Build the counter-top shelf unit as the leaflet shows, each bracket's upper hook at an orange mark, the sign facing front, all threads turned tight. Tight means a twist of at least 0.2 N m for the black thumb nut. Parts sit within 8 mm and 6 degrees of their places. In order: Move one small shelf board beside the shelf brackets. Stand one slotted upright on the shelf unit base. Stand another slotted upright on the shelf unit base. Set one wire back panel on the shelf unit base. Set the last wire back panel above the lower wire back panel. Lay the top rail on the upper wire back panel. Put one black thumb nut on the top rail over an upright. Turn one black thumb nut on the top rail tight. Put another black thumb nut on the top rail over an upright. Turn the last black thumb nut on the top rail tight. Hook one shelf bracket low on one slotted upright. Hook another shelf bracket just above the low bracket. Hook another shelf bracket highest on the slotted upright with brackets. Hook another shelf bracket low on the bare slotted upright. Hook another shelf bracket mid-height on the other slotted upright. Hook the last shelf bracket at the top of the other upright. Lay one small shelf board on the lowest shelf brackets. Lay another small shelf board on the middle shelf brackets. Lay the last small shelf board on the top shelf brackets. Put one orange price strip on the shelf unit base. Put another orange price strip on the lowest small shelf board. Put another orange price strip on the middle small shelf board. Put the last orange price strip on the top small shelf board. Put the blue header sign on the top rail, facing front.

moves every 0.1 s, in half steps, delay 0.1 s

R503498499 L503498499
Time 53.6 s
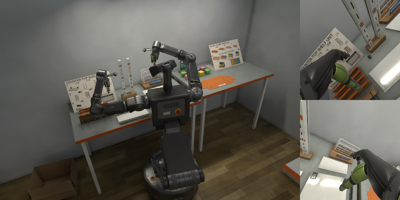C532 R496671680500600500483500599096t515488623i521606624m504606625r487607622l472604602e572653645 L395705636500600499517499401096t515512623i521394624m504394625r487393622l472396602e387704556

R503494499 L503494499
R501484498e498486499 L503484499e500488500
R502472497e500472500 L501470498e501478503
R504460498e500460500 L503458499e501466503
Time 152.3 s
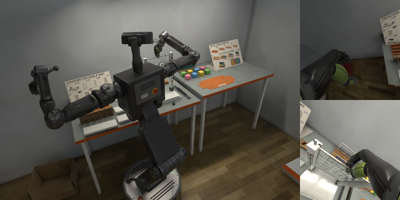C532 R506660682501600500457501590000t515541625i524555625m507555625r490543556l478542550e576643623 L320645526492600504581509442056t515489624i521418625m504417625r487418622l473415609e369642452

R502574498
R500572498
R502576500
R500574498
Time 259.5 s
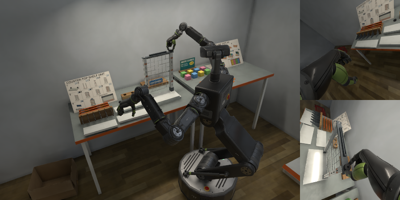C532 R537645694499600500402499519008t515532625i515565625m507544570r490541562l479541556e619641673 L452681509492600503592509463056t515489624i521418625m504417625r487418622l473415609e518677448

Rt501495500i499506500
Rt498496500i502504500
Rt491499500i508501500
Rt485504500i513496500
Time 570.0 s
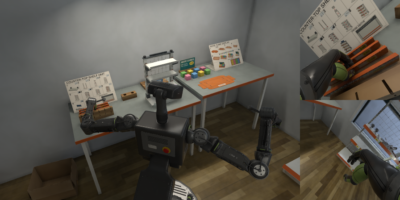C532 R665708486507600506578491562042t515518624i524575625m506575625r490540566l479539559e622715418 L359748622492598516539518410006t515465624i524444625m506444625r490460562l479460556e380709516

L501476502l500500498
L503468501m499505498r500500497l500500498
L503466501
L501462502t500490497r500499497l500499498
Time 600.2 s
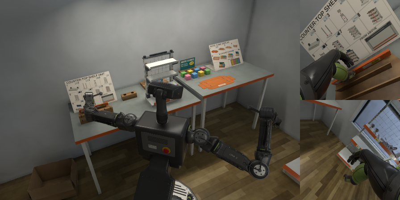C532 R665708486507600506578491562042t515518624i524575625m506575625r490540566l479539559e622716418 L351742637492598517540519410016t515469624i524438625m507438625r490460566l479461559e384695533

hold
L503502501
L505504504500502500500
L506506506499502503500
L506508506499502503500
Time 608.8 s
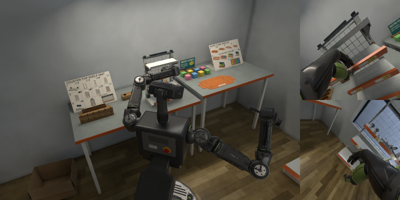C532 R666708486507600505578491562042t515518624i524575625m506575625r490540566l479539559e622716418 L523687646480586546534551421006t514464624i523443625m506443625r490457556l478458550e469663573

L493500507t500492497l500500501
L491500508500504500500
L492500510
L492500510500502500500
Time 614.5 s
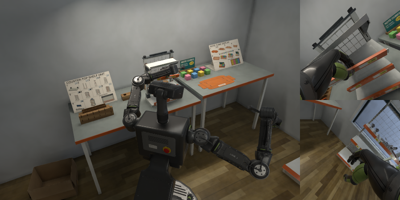C532 R666708486507600505578491562042t515518624i524575625m506575625r490540566l479539559e622715418 L523688645485591539533542415006t515464624i524443625m507443625r490457557l478458551e467662573

hold
L498498501502500499500
L498498504504500500500
L496498505504500500500
L496498505503502498500
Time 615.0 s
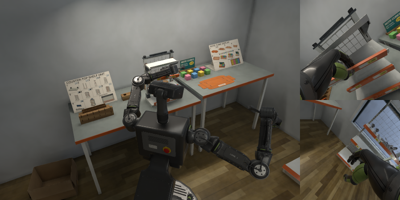C532 R666708486507600506578491562042t515518624i524575625m506575625r490540566l479539559e622715418 L523688645485590541533544416006t515464624i524443625m507443626r490457557l478458551e467663573

L497498507505502497500
L497498507505500497500
L496498505503500498500
L496498505504500500500
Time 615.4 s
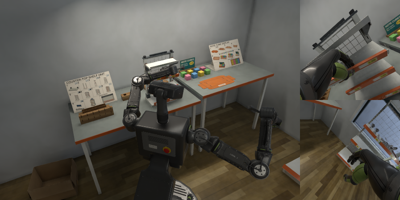C532 R665708486507600506578491562042t515518624i524575625m506575625r490540566l479539559e622715418 L523688647487589543533545417006t515464624i524443625m507443626r490457557l478458551e466663574

L499498506506502499500
L499498506505502497500
L496498505505500497500
L496498505
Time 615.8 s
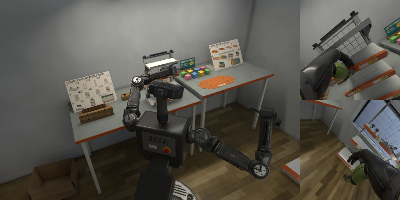C532 R665708486507600506578491562042t515518624i524575625m506575625r490540566l479539559e622715418 L523687648488588546533548418006t515464624i524443625m507443626r490457557l478458551e465664574

L496498505504500500500e498494497
L497498507504502500500
L497498507505502497500
L496498505505500497500
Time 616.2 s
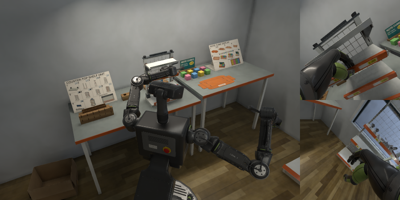C532 R665708486507600506578491562042t515518624i524575625m506575625r490540566l479539559e622715418 L522687649489586549533550420006t515464624i524442625m507443626r490457557l478458551e464663574

L495498508
L495500510
L493500511
L493500511
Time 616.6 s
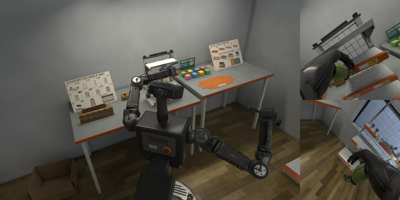C532 R666708486507600506578491562042t515518624i524575625m506575625r490540566l479539559e622715418 L522687651490586551534551421007t515464624i524443625m507443626r490457557l478458551e464664574

L494500509
L494502509499500498500
L495504508496500498500
L494504506496500498500
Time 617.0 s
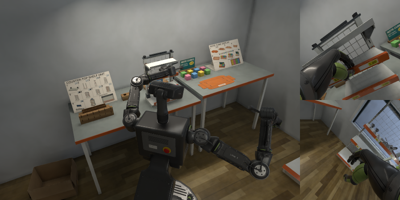C532 R665708486507600506578491562042t515518624i524575625m506575625r490540566l479539559e622715418 L521687652491586550534550420007t515465625i524443625m507443626r490457557l478458551e464664574

L497504502496500498500
L497504502496500498500
L497506502496500498500
L497506502494500499500
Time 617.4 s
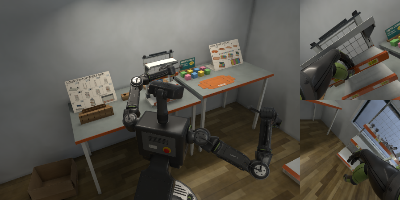C532 R665708486507600506578491562042t515518624i524575625m506575625r490540566l479539559e622715418 L521688652492588547534547419007t515465625i524444625m507443626r490457557l478458551e464664574

L498508501
L498508501496500498500
L498508501496500498500
L497508502496500498500
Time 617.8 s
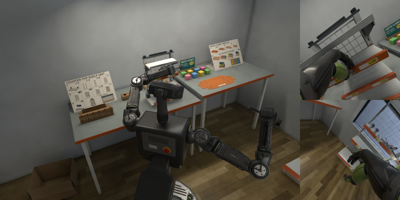C532 R665708486507600506578491562042t515518624i524575625m506575625r490540566l479539559e622715418 L521689652493589545535544417007t515465625i524444625m507443626r490457557l478458551e464665575

L497508502496500498500
L497506502
hold
hold
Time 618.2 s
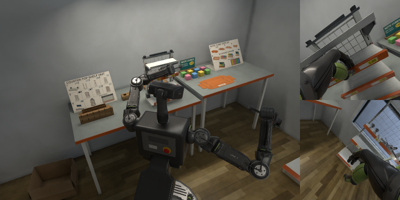C532 R665708486507600506578491562042t515518624i524575625m506575625r490540566l479539559e622715418 L522690652494590543535542416007t515465625i524444625m507443626r490457557l478458551e464665575

hold
hold
L498500501500500500500
hold
hold
hold
L498498501
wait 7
Lt502492498i499502500
Lt501497499i500501500m500501499
Lt500501500i500499500m500499500
Lt500503500i500497500m500497500
Lt500504500i500495500m500495500
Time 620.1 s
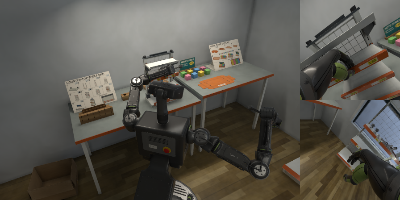C532 R665708486507600506578491562042t515518624i524575625m506575625r490540566l479539559e622715418 L522690652494590543535542416009t515467625i524443625m507442626r490457557l478458551e464665575

Li500496500m500496500
hold
Lm500498500r500502503l500501501
Lt500499500m500499500r500502504l501503503
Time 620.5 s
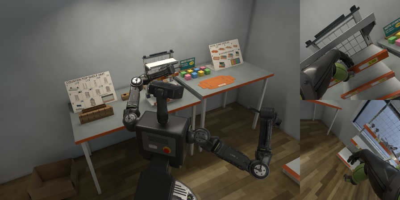C532 R665708486507600505578491562042t515518624i524575625m506575625r490540566l479539559e622715418 L522690652494590543535542416017t515470625i524438625m507438626r490458558l478458552e464665575

L499498498504500502500r500503504l500501503
L498498497510500505500r500501506l501501505
L500496496516500507500l501500504
L500492493516500507500i500499500l501501504
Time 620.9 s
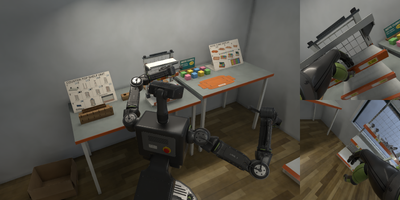C532 R666708486507600505578491562042t515518624i524575625m506575625r490540566l479539559e622715418 L522690652491587549534549419016t515469625i524438625m507437626r490460564l479460557e463665575

L506490475513498506500
L512492455508498505500r500500501l500500502
L500498434501500502500l500500501
L474504422494500499500e457482496
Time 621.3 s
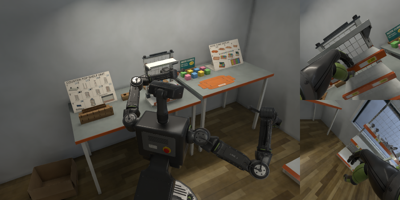C532 R666708486507600505578491562042t515518624i524575625m506575625r490540566l479539559e622715418 L523688643489583555532555423016t515469625i524438625m507437626r490460566l479461559e462663574

L441510426491500496500e431486495
L416516436489498497500e411494493
L404520446486498497500e403504491
L399522454486498497500e400510486
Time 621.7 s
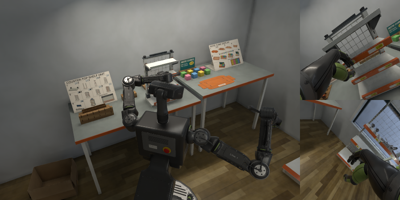C532 R665708486507600506578491562042t515518624i524575625m506575625r490540566l479539559e622715418 L508691628490587549534549420016t515469625i524437625m507437626r490460566l479461560e444662573

L397524462486498497500e399516480
L394528469486500497500e397524474
L392530481486500497500e399530468
L392530491486498497500e402534462
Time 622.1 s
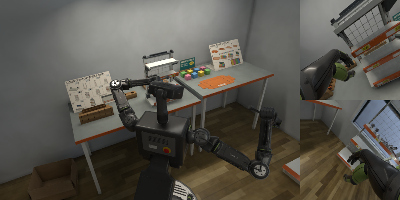C532 R665708486507600506578491562042t515518624i524575625m506575625r490540566l479539559e622716418 L486697621492591541535541416016t515469625i524437625m507437626r490460566l479461560e422667567

L390532500487498498500e407540456
L393534505487500498500e414544452
L392534508486500497500e417546445
L392532508486498497500
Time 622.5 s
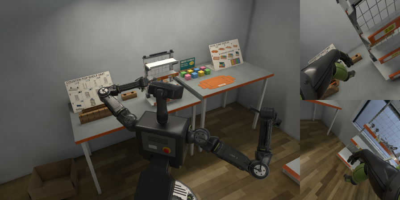C532 R665708486507600506578491562042t515518624i524575625m506575625r490540566l479539559e622716418 L460705622494595531537531412016t515469625i524437625m507437626r490460566l479461560e402676557

L394532507489498497500
L394534506489500497500
L391534506489500497500
L394534507489498497500
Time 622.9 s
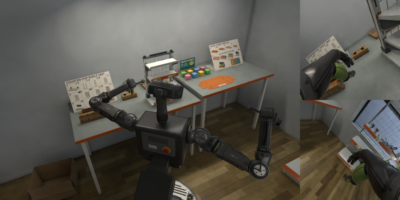C532 R665708486507600506578491562042t515518624i524575625m506575625r490540566l479539559e622716418 L436713623496597522538522410016t515469625i524437625m507437626r490460566l479461560e390687543

L394532506489498497500
L394532506488500496500
L394534507488500496500
L395534508489498497500
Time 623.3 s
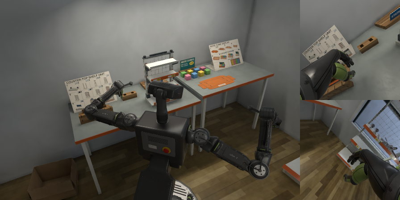C532 R665708486507600506578491562042t515518624i524575625m506575625r490540566l479539559e622716418 L413720623499599513539513409016t515469625i524437625m507437626r490460566l479461560e383694532

L396532507489498497500
L395532505489498497500e494518475
L394534504490498499500e494516483
L396534503490500499500e497512488
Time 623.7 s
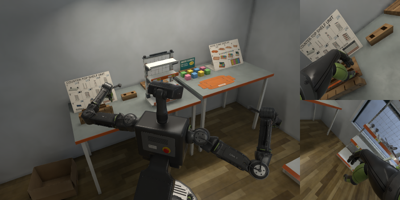C532 R665708486507600506578491562042t515518624i524575625m506575625r490540566l479539559e622716418 L393726624500600506540505408016t515469625i524437625m507437626r490460566l479461560e381698527

L397538493489500497500
L402540482489498497500
L410544468489498497500
L420542458490500499500
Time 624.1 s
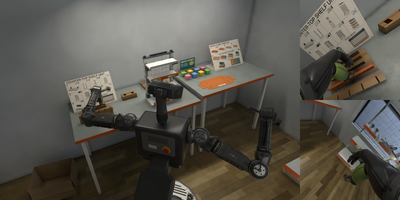C532 R665708486507600506578491562042t515518624i524575625m506575625r490540566l479539559e622715418 L370736619503600496540495409016t515469625i524437625m507437626r490460566l479461560e380700524

L437534459492500498500
L457526468494500499500
L478514483
L492504495498498501500
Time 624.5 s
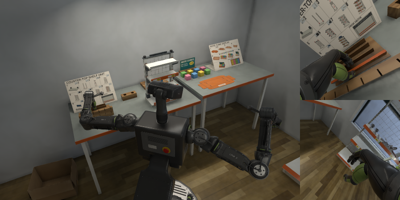C532 R665708486507600506578491562042t515518624i524575625m506575625r490540566l479539559e622715418 L361741613504600493540492409016t515469625i524437625m507437626r490460566l479461560e379702519

hold
hold
hold
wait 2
L505498504
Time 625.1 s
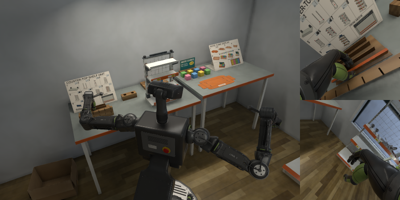C532 R665708486507600506578491562042t515518624i524575625m506575625r490540566l479539559e622715418 L361741612504600492541491409016t515469625i524437625m507437626r490460566l479461560e379702519

hold
hold
hold
L501502502
L503506505498502501500
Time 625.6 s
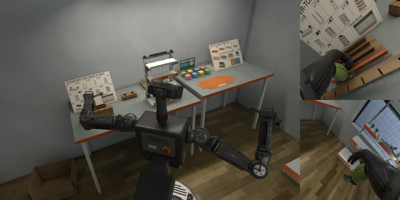C532 R665708486507600506578491562042t515518624i524575625m506575625r490540566l479539559e622715418 L362741613504600492541491409016t515469625i524437625m507437626r490460566l479461560e379702520

L504508507
L504508507498502501500
L503508505500502500500
L502508503500502500500
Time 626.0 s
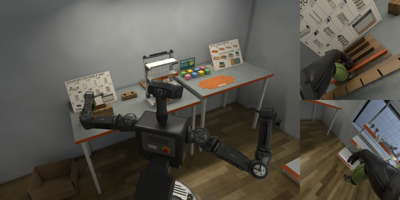C532 R665708486507600506578491562042t515518624i524575625m506575625r490540566l479539559e622715418 L362743614503600491539491409016t515469625i524437625m507437626r490460566l479461560e380701521

L501510502
L501512502
L503512501
L501510502
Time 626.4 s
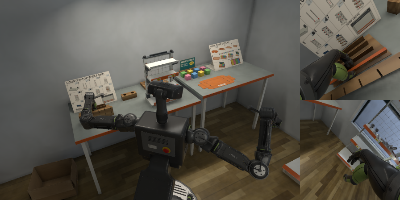C532 R665708486507600506578491562042t515518624i524575625m506575625r490540566l479539559e622715418 L362746614503600491539491408016t515469625i524437625m507437626r490460566l479461560e380701520

L501508502
L501508502e501510502
Le501508497
L501498502
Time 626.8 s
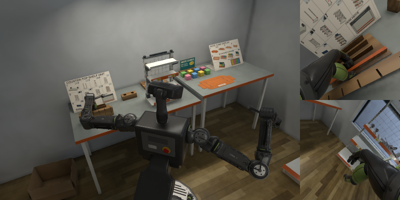C532 R665708485507600506578491562042t515518624i524575625m506575625r490540566l479539559e622715418 L362747614503600492539491408016t515469625i524437625m507438625r490460566l479461560e380702520

hold
Lm499499500
hold
hold
hold
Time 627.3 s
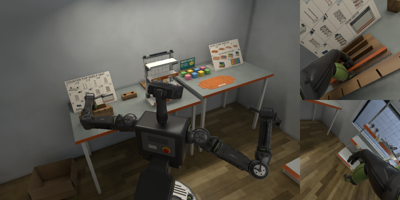C532 R665708486507600506578491562042t515518624i524575625m506575625r490540566l479539559e622715418 L362747614503600491539491408016t515469625i524437625m506438625r490460566l479461560e380702521

L500500500
L500500500501500502500m501500500
L500500500504500502500
L502498499504500502500
L502500499504500502500
L500504500
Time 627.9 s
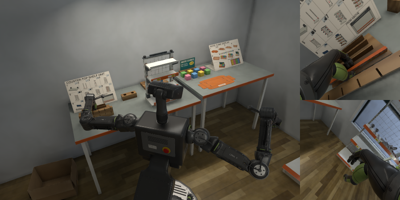C532 R665708486507600506578491562042t515518624i524575625m506575625r490540566l479539559e622716418 L362747614501600494539494408016t515469625i524437625m507438625r490460566l479461560e379703519

L501508502
hold
L501498502
hold
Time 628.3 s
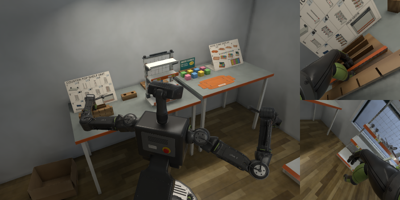C532 R665708486507600506578491562042t515518624i524575625m506575625r490540566l479539559e622716418 L362747614501600495539495408015t515468625i524437625m507439625r490460566l479461560e379703519

Lm499498501
hold
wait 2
L500500500t500494500i500505500m500505500
hold
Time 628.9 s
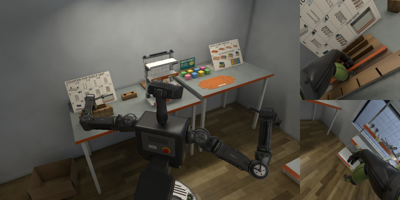C532 R665708486507600506578491562042t515518624i524575625m506575625r490540566l479539559e622716418 L362747614501600494539494408012t515466625i524440625m506440626r490460566l479461560e379703518

Lt500494500i500505500m501505500
Lt500498500i500505500m501505500
Lt500498499i500502500m500501500
Lt500493498i499502499m500502499
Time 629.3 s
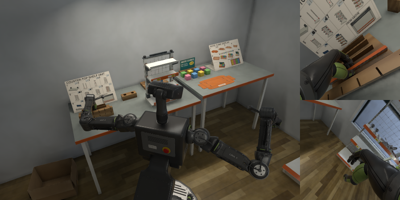C532 R665708486507600506578491562042t515518624i524575625m506575625r490540566l479539559e622715418 L362747614501600494539494408007t515465625i524443626m506443626r490460566l479461560e379703518

L503500501t501488496i499503498m499503497r500500497l500500498
Lt501485495i499505498m500505497l501500497
Lt501487496m499506497r500500497
Li499506498r500500497l501499497
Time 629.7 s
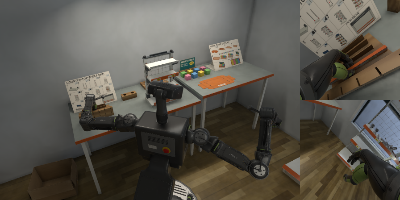C532 R665708486507600506578491562042t515518624i524575625m506575625r490540566l479539559e622716418 L362747614501600494539494408005t515463624i524442625m506442625r490460563l479461557e379703518

L501496502r500500497
L501486502l500500498
L501474502r500500497l500500498
L501468502
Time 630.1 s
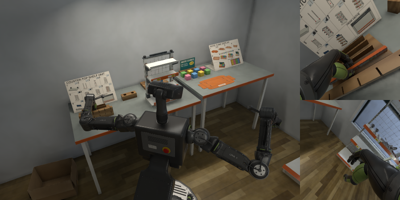C532 R665708486507600506578491562042t515518624i524575625m506575625r490540566l479539559e622716418 L362744614501600495539494408005t515463625i524443625m506443625r490460560l479460554e379703518

L501468502r500499497l500499498
L501466502
L501462502
L503456501r500499499l500499498
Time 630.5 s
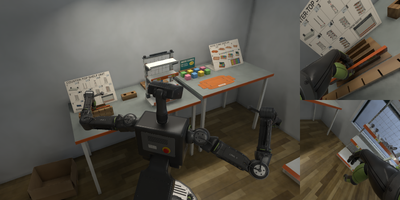C532 R665708486507600506578491562042t515518624i524575625m506575625r490540566l479539559e622716418 L362737614501600495539495408005t515463625i524443625m506443625r490460558l479459552e379702520

L503458501
L501474502
Lr499499499
hold
